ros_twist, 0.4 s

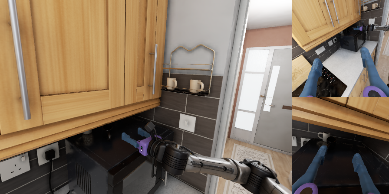R 654 -345 67, 99 -16 -1, -16 -99 -2, 68. L 315 355 214, 69 -70 -19, -71 -70 0, 100. Camera 306 40 332, 59 -78 -20, -79 -61 5

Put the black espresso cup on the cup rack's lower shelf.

right_twist: {linear: {x: 0.126, y: 0.104, z: -0.020}, angular: {x: 0.15, y: -0.02, z: -0.48}}
right_gripper: {position: 0.027}
left_twist: {linear: {x: 0.000, y: 0.000, z: 0.000}, angular: {x: 0.00, y: 0.00, z: 0.00}}
left_gripper: {position: 0.100}
